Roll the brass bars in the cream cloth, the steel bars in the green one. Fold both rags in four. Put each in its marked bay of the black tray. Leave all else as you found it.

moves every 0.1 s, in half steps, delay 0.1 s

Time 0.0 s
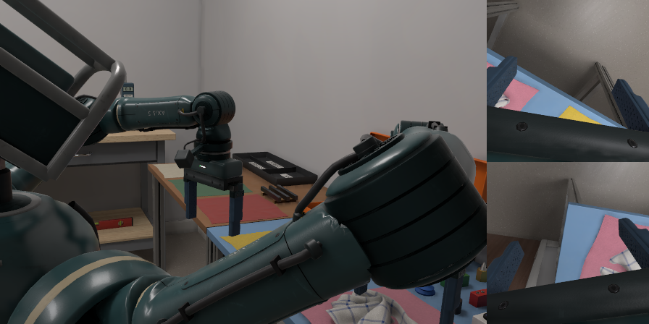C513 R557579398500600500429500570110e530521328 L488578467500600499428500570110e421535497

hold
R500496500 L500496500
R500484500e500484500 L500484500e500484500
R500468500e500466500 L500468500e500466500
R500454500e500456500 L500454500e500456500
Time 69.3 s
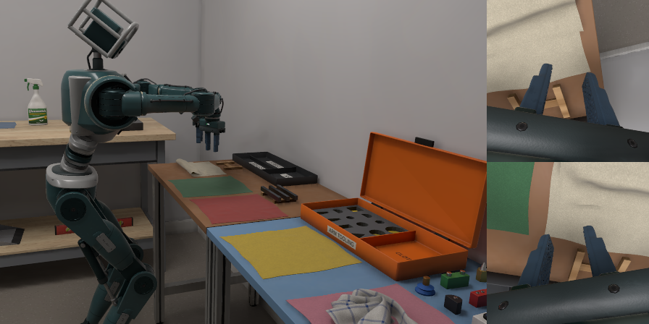C513 R469603760500600500427500568036e465545685 L451603804500600500504500600036e381547829

R512494504500536500500e497492506 L512494504500464500500
R509494506500534500503 L510494504500464500505
R509496506500534500500 L510494504500466500500
R510496504500532500500 L510494504500470498500
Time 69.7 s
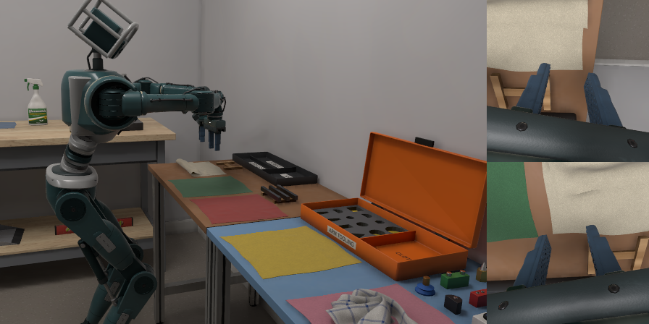C513 R472601761501600500451500587042e464544686 L453601805500600500473500596041e383545828

R508498501500520500500 L508496503500480498500
hold
R500500500
hold
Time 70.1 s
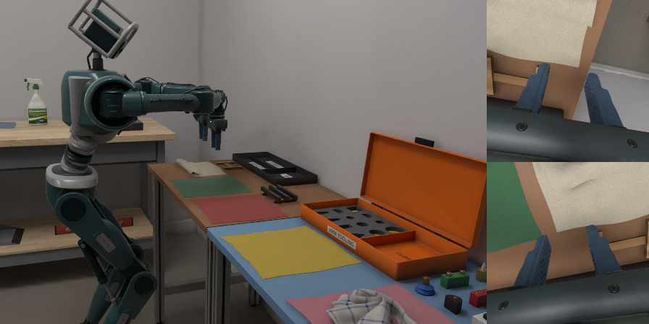C513 R473601762501600500462500592042e464544687 L455601806501600500462500592041e383545827

R502504500 L502506500
R513528506 L512530504
R526554512500500500503 L523554510500500502503
R530562515 L528562513
R528560515 L527562510
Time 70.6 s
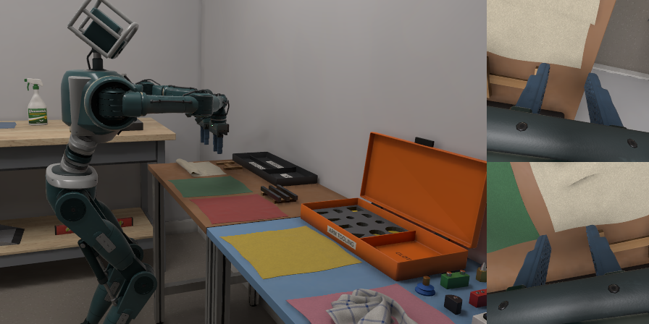C513 R477609763500600500462500592045e462549690 L458609807499600500462500592044e387550825

R522554512500498500500 L521554507
R517546509 L515546507
R511540506 L510540504e507510493
R506534503 L504534501
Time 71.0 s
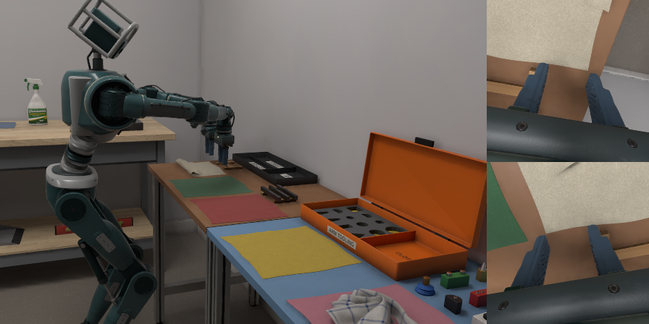C513 R481620766500600500461500592045e458555695 L462620809499600500462500592044e390554823

R502530500 L502528500
R500526500 L500528500
R500516500 L500516500
L500504500
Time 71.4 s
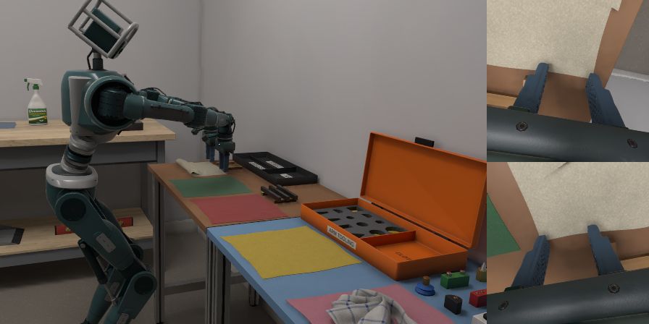C513 R482626766500600500461500592045e457558696 L462627809499600500462500592044e391556822

hold
hold
R500502500 L500502500
R500504500 L500506500
R500508500 L500508500
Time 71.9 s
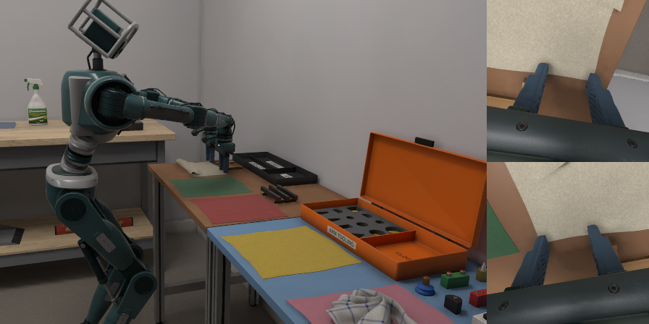C513 R482627766500600500461500592045e457558696 L462627809500600500462500592044e391557822

R500510500 L500508500
R500508500 L500508500
R500510500500500500497 L500510500
R500510500502500500509 L502510500
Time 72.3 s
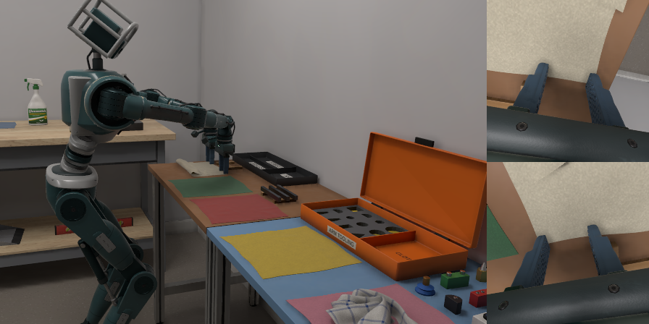C513 R482628766500600500461501592044e456559696 L462629809500600500462500592044e391557822

L500512500
R500510500500500502500
hold
R500510500500500502497 L500512500500500502496
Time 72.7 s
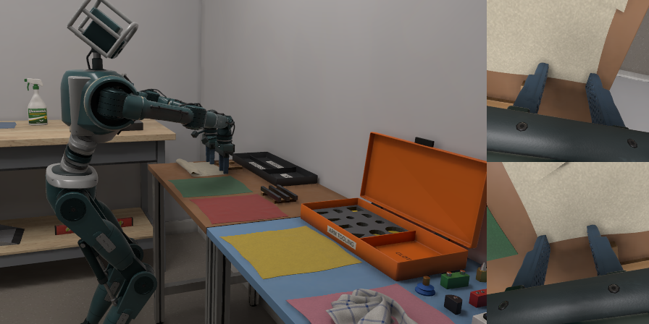C513 R482628766501600500461500592044e456559696 L463629809500600500462500592044e391557821

L500510500
R500510502
hold
R500510502502500500497 L500510500500500500497
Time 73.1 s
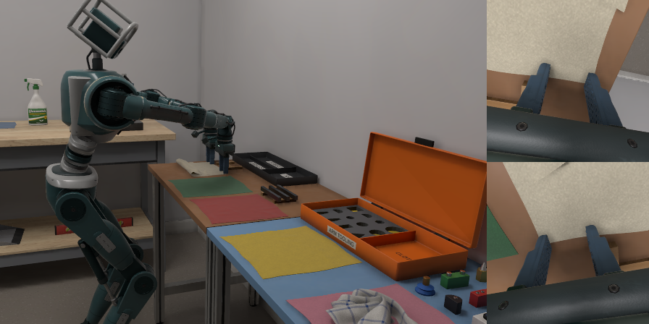C513 R482628766500600500461500592041e456559697 L463629809500600500462500592041e392557821

L500510498
R500508502
hold
R500510502500500500496 L500512500500502500497
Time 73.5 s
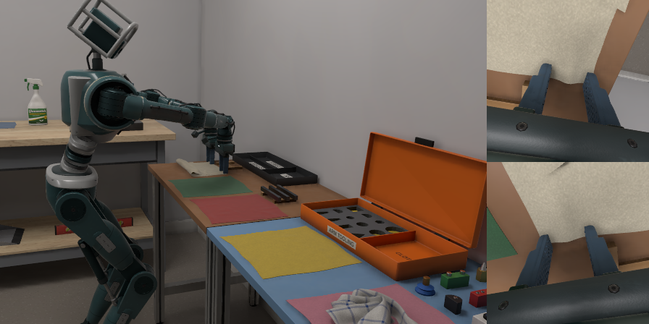C513 R482628766500600500461500592038e456559697 L463629809500600500462500592038e392557821

L500512498
R497510504 L498512498500500502500
hold
R498510502502500502497 L498510498500500502497
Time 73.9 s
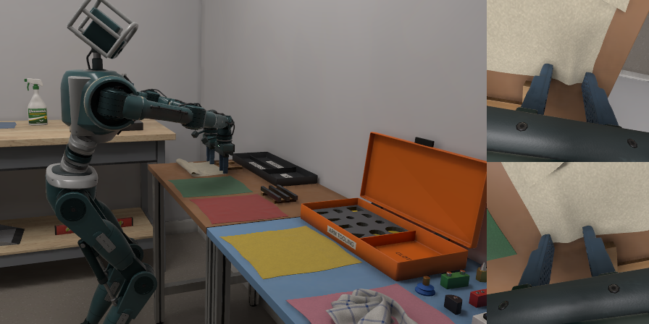C513 R482628766501600500461501592035e456559697 L463629808500600500462500593035e392557821

hold
R500510502
L500512500500500500500
R500508502500500500497 L500512498500500500497
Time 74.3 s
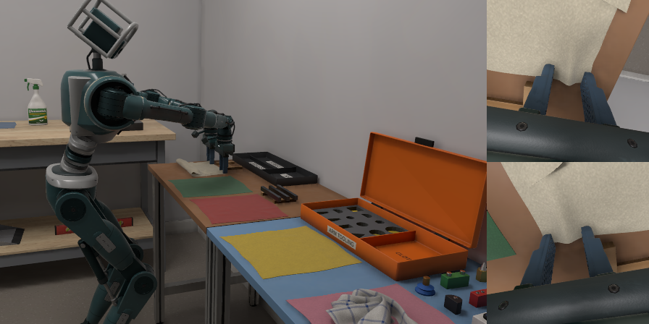C513 R481628767500600500461500592032e456559697 L463629808500600500462500592032e392558821

R497510504
hold
hold
R497510504502500502497 L498510498500500502497
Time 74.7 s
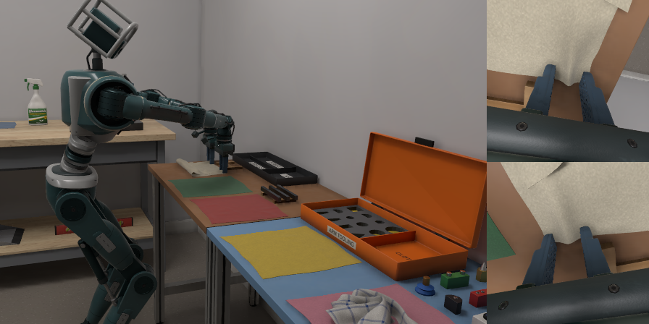C513 R481628767501600500461501592029e455559698 L463629808500600500462500592029e392558821

hold
hold
L498512498
R499510504500500500497 L498512498500500500497
hold
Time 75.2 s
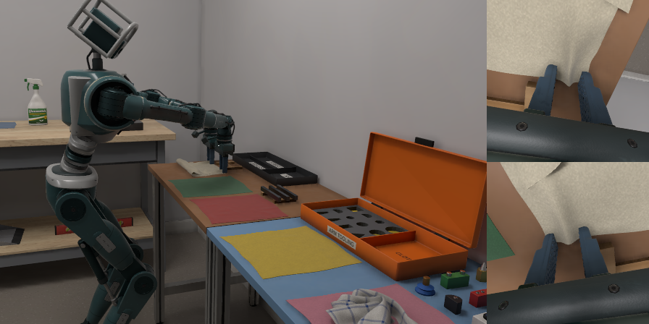C513 R481628767500600500462500592024e455559698 L463629807500600500462500592023e392558821

L498512500
R498510502
R498508502502500502497 L498512500500500502496
R497510504 L500512498
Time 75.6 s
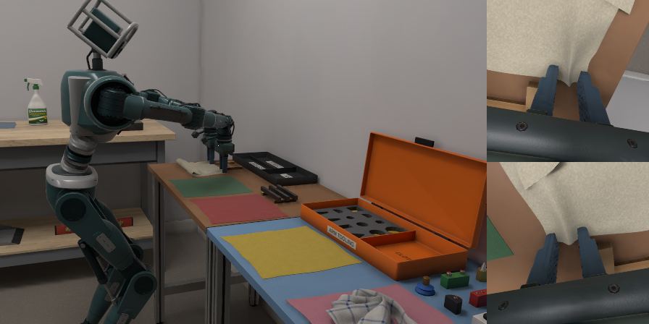C513 R481628767500600500462500592021e455559698 L463629807500600500462500592020e392558821

R500510502
L498510500
R500510502500498500496 L498510500500500502497
L498512498
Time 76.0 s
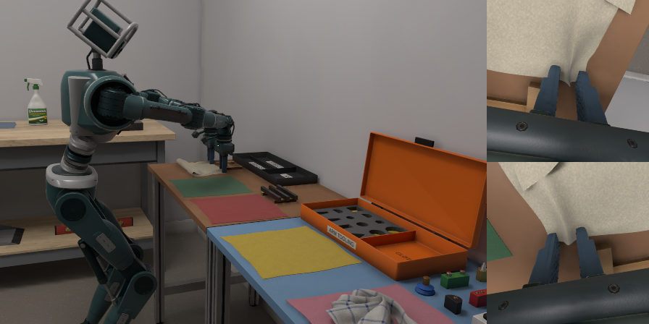C513 R481628768500600500462500592017e455559699 L464629807500600500462500592017e392558821

hold
hold
R500510502500500500497 L498512500500500500497
hold
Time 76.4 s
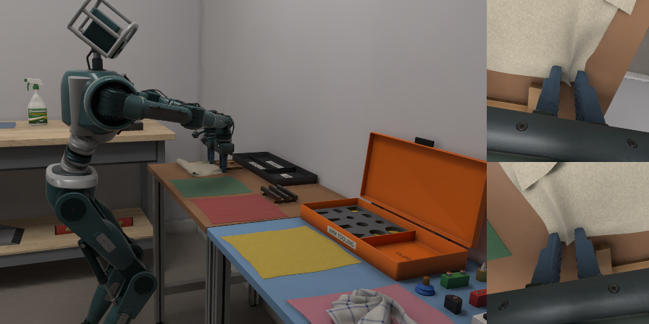C513 R481628768501600500461500592014e455559699 L464629807500600500462500593014e392558821

L498512500
hold
R500510502500500502497 L498512500500500502497
hold
hold
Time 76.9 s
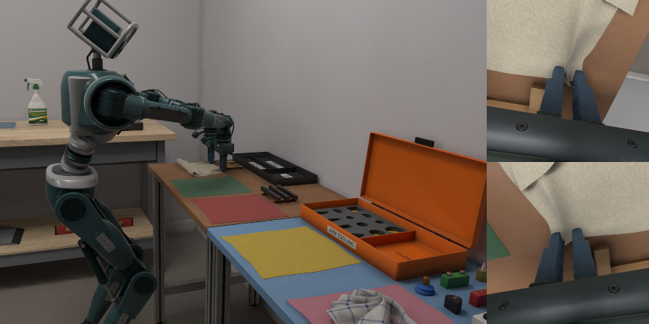C513 R481628768500600500461500592012e454559700 L464629806500600500462500593011e393558821

hold
R500510502500500500497 L500512500500500502497
hold
R500510500
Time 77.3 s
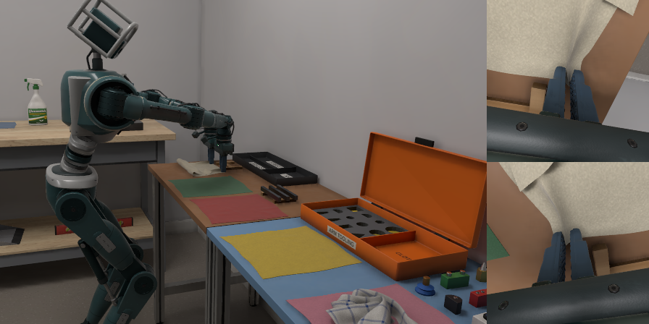C513 R481628769500600500461500592007e454559700 L464629806500600500462500593007e393558820

L498510500
R500512500500500500497 L498512500500500500497
R500512502 L500512500
R500510500500502502506 L498512500502500502506
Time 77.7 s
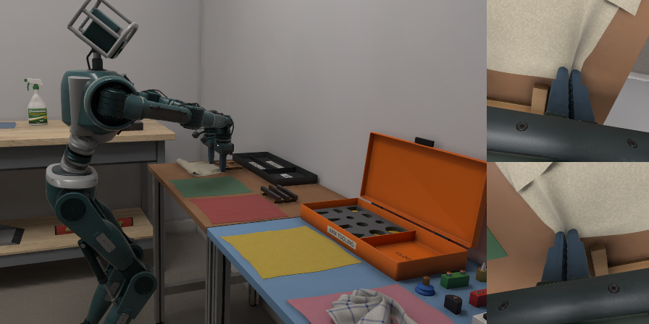C513 R480628769501600500461500592002e454559700 L464629806500600500462500593002e393558820

hold
R500512500500500500500 L498512500500500500497
R500512500500500500497
R500510500
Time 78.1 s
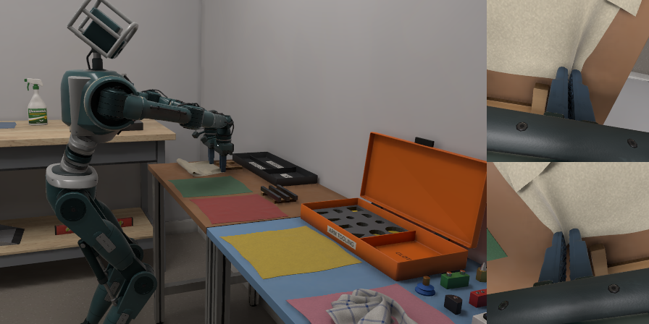C513 R480628769500600500462500592003e454559700 L464629806500600500462500593002e393558820

L500512500500500502504
L500512500500500502495
R498510502
L498510500
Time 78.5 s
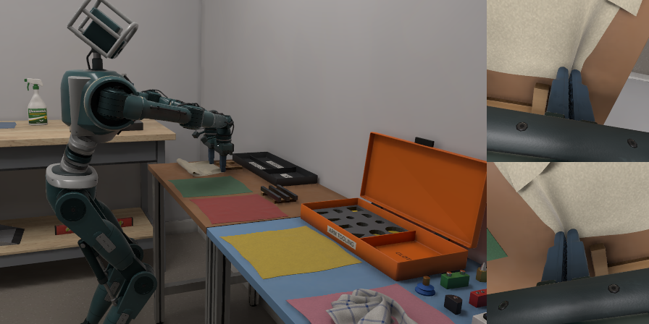C513 R480628769500600500462500592002e453559700 L464629806500600500462500593002e393558820

hold
R500512502
L500512500
R498510500
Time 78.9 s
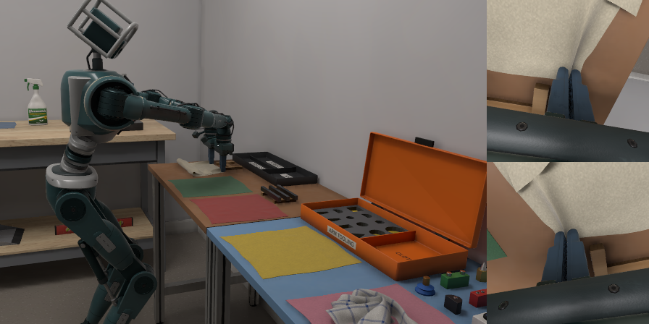C513 R480628769500600500462500592002e453559701 L464629806500600500462500593002e393558820

hold
hold
hold
R492494497 L490494496
R487476496 L483474493
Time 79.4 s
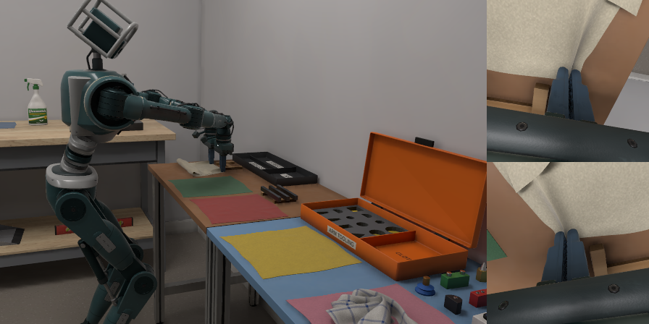C513 R480627769500600500462500592002e454559699 L464628805500600500462500593002e392558821

R485462493 L483458493
R483460491 L481456491500498500500
R479464491 L477460490
R473464490 L473464490
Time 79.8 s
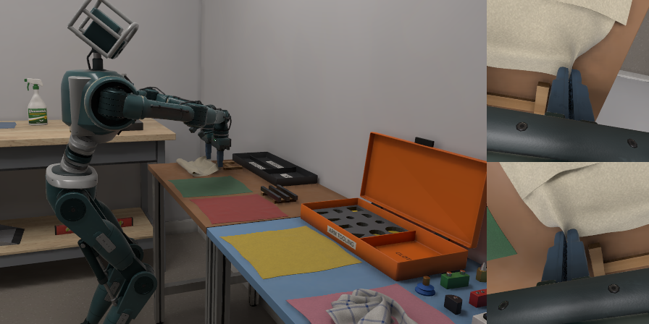C513 R477621768500600500462500592002e458556695 L460621804500600500462500592002e389555823

R471464489 L473464490
R471464489 L471466489
R470470487 L470472487500500498500
R468476487500500498500e513478482 L468476487501500496500
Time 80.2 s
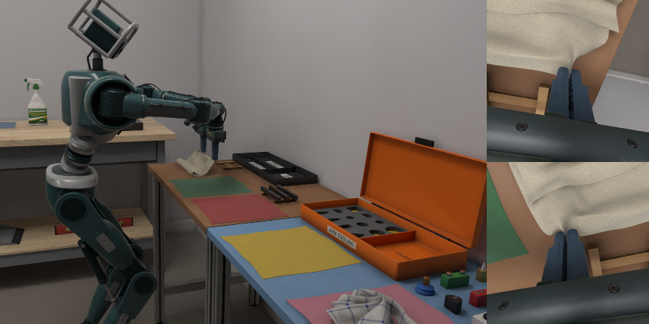C513 R470612765500600500462500592002e462552689 L453612801500600500461500592002e383551827

R464480484501500494500e514480478 L464480486503500496500e471484514
R462482484503500494500 L462484486503500494500
R460484483503498494500 L462484484503500492500
R460488483501500492500 L460488483501500494500
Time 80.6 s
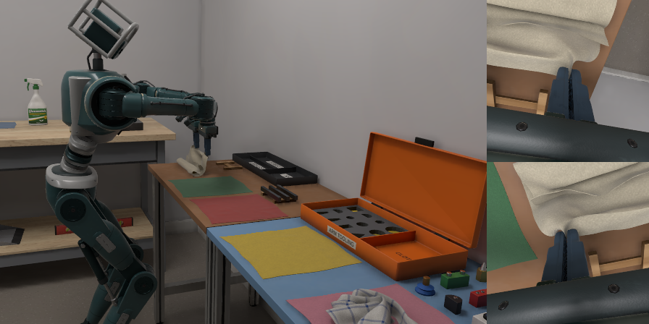C513 R463608762504600502462500592002e464549686 L446608798504600502461500592002e378548830

R460494483503500492500 L462492484501500492500
R462500484503500492500 L462500486504500490500
R462504484504500490500 L460506483506500491500
R462508484504500488500 L460510483504502490500
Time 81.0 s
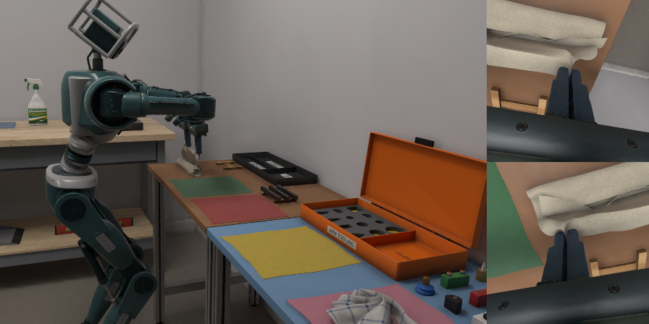C513 R453606758511599505461500592002e466547682 L437607794512599505461500592002e368549833

R460512483504500488500e500498500 L462512486504502488500
R462516486504500490500e500498500 L464516486504500488500
R468522487504500490500e497502506 L467524489506500491500
R470532487504500488500 L471532489506500491500
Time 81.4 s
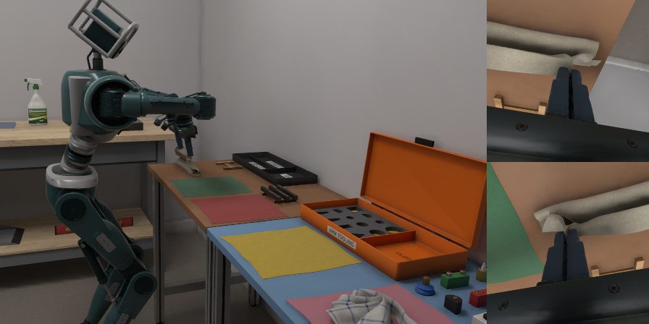C513 R445609755520598508461500592002e466547682 L428610791521598508462500592002e360550834

R471534489506500489500 L473534490504500488500
R473534490506500491500 L471536489504500488500
R479536491503500492500 L479536491504500490500
R487542494501500492500 L487540494503500494500
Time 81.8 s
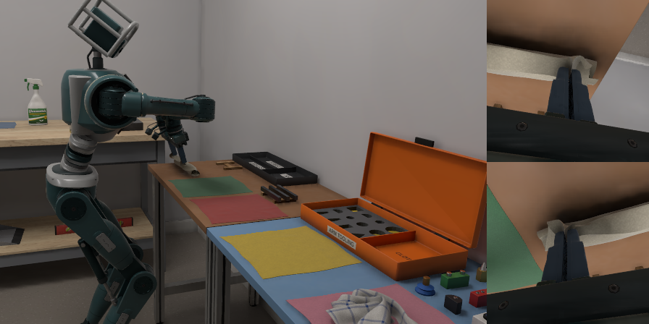C513 R439617752528595512461499592002e465551684 L422617788529595512462500592002e355553834

R492538497 L492538497503500496500
R496530497500500498500 L496532499
R500526500 L500526500
R502522500 L500522500
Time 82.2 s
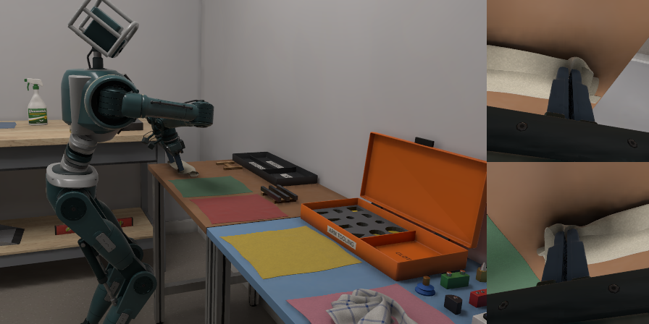C513 R438625751531594513461500592002e464556685 L421625788531594513462500592002e355557834

R500512500 L500514502
R500504500e502494502
Le502498502
hold
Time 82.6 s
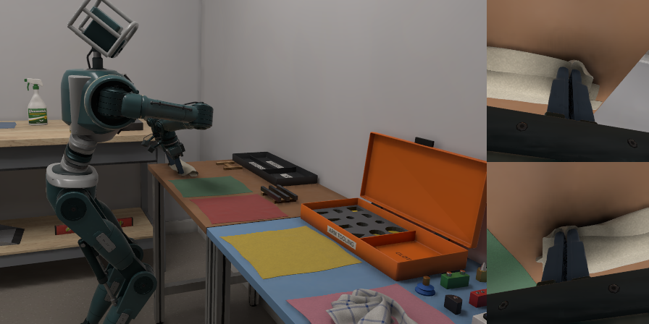C513 R438627752531594513461500592002e464555685 L421626787532594513462500592002e355557834

hold
hold
R500500498500500500508 L497506504500500502510
R501498496500500500516 L497504506500500502516
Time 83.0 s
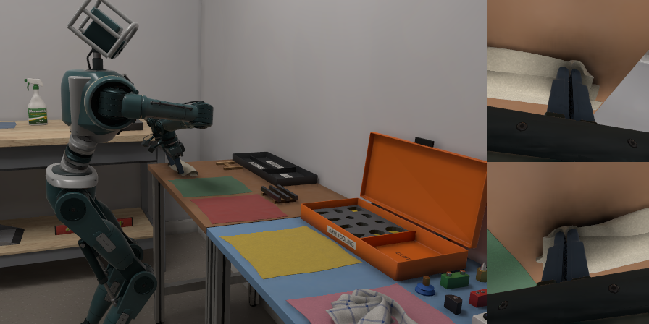C513 R438627752531594513461500592003e464555685 L421626788532594513462500592003e355557834

R501496496 L497500508
R501494494500500500513 L497496506500498500512
R499494494 L495494503498498502500
R497492491499500504514 L491492503497500506514
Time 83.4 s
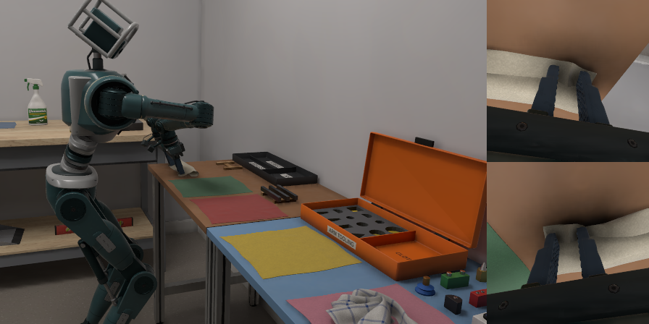C513 R438626750531594513461500592029e464555684 L420626789531594513461500592029e354556834

R493486491496500510500 L489486502496502510500
R494478489493500515506 L489478502493500515506
R496470489493500519500 L492472501493500519500
R500464486493500519504 L494466499493502519504
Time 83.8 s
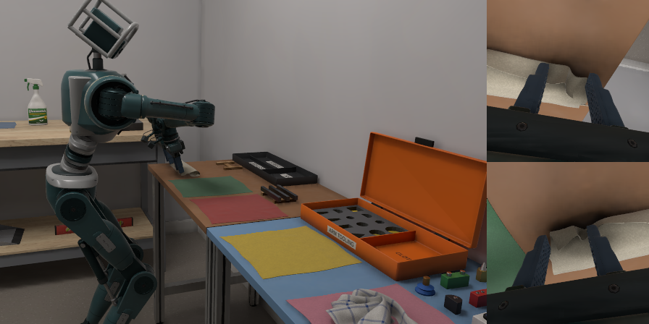C513 R437622748523597510461500592044e466553681 L418623789522597509461500592044e354553835

R509464481492494515500 L499464496493508517500
R516462478492486513505 L503464494495516515505
R525464474494478513500 L509468493498526514500
R534464467494474511505 L513470492498532512504
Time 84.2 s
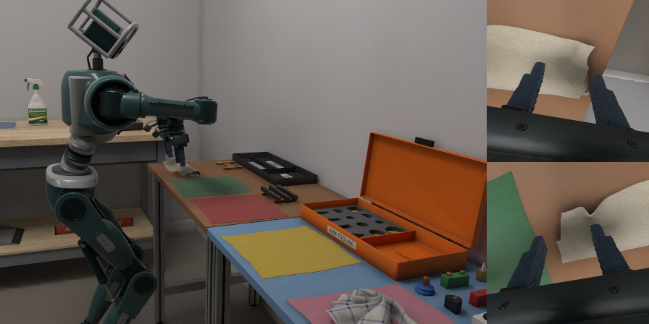C513 R439614744511599505455500589053e469549673 L418615788511599504470500595053e357550835

R539464462492472509500 L516472490498534512500
R541466460492470509504 L514474490498536512504
R543472458495470507500 L513478492498536510500
R548476457495470505505 L513482492499536508500
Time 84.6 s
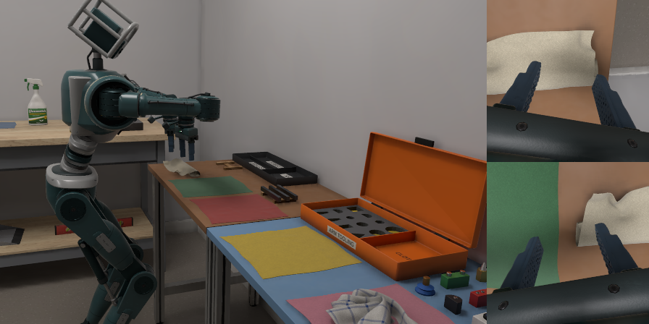C513 R448606735502600502436500577062e471545661 L421609786502600500497500600061e364548834

R550482453498466502500 L511488492501534504500e523490496
R557484450500462500505 L513492492502534500504e519490497
R557488449500462500500 L511496492500534500500e515496496
R559490447498464500505 L511498494500534500500e515496496
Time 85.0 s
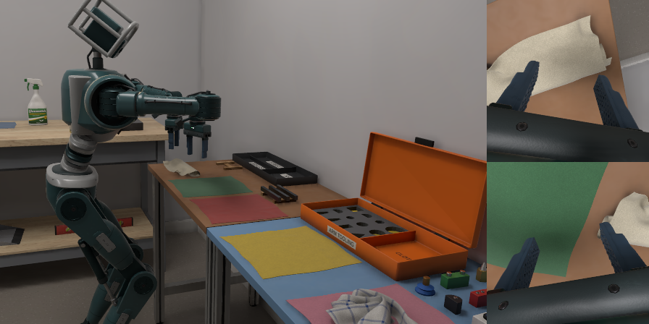C513 R460602725500600501418499557072e472543648 L424606784500600500524500597065e368547833

R561490447498462498500e493490442 L513498494500534500500e515494496
R559490447500462498504e493490444 L511498494500534500503e515498496
R559488447500462498500e490492448 L511496494500534500500e513502496
R559490447498462500505 L511498494500536500500e513504496
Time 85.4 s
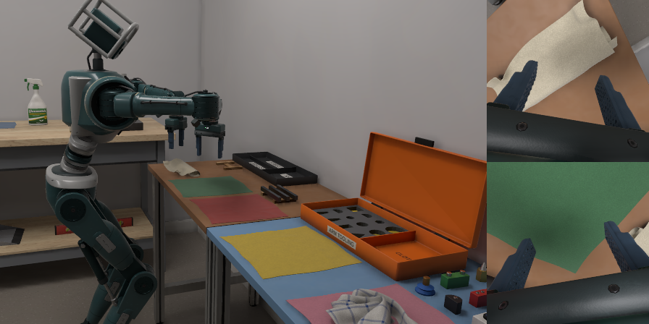C513 R471599714500600501406500535081e471542638 L427606783499600500546500589068e371546832

R559490447498464500500 L511498494500534500500e513500496
R561490447500464498505 L511498494500534500504e513498496
R559490449500462498500 L511496492500534500500e513498496
R559490447500462500505 L511498492500534500500e513500496
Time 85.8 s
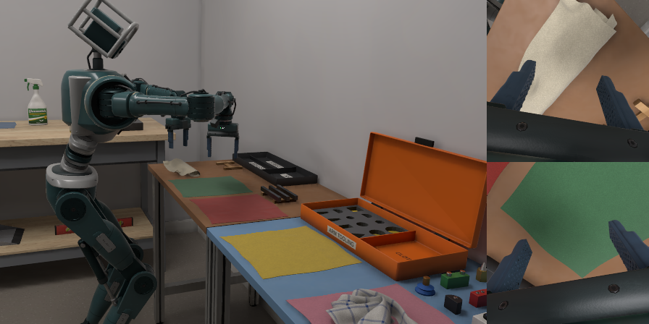C513 R486597701500600501400500503091e467541626 L429605782499600500571501571072e375546831

R559490447500462500500 L511498494500534500500e513496496
R559490447498462498504 L511498494500534500503
R561488447498462498500 L511496492500534500500
R557490450500466498500 L511496494500532500500
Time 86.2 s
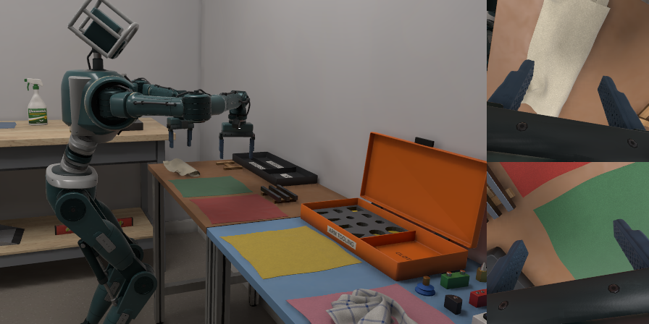C513 R500594689500600500403500474100e465541621 L432604780499600500587501550075e378546830

R533494469500478498500 L507498497500520500500
R510498489 L502500498
hold
L500500500500500498500
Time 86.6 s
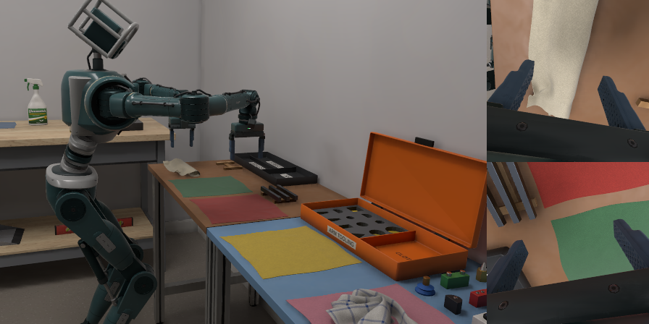C513 R506593683500600501408500461100e465541620 L433604779499600500592501539075e379546829

L500500500
hold
R504504501
R531520495
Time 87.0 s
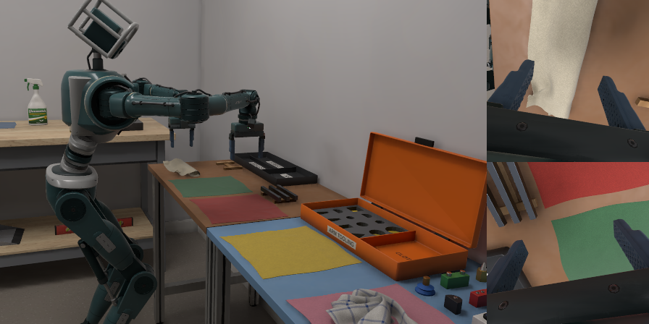C513 R506593683501600500408501462100e465541620 L433604779500600500592500539075e378546830

R561540488500500502497
R574548484
R574548484
R569546485e514514541
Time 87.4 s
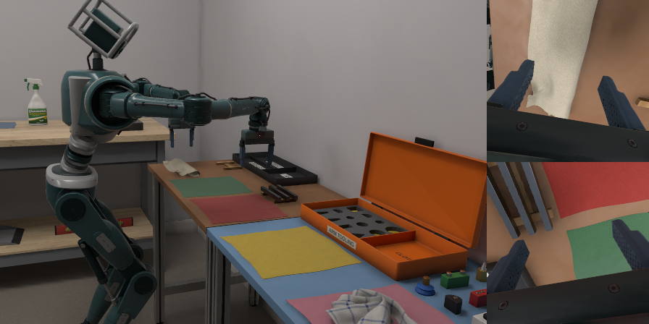C513 R517600681499600500408499462097e467544625 L433604779500600500592500539075e378546830

R567546485498500498500
R559546487
R546546491
R530542493
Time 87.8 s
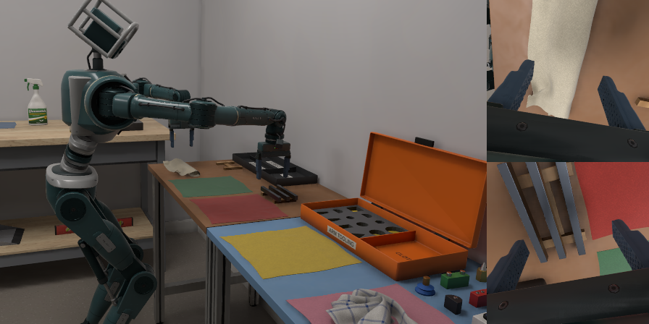C513 R532612678499600500408499462097e470549638 L433604779500600500592500539075e378546830

R517538495
R511534498
R504532499
R502530498
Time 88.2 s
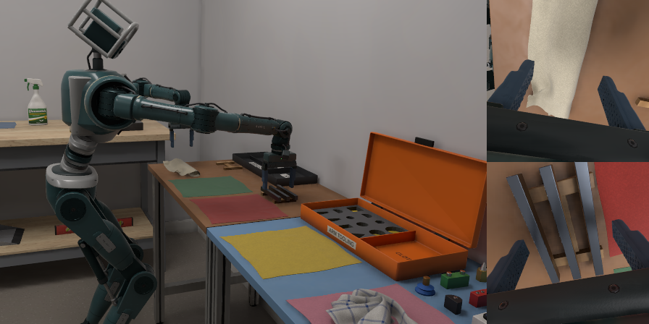C513 R536620677499600500408499461097e471554642 L433604779500600500592500539075e378546830

R500526500
R500516502
hold
hold
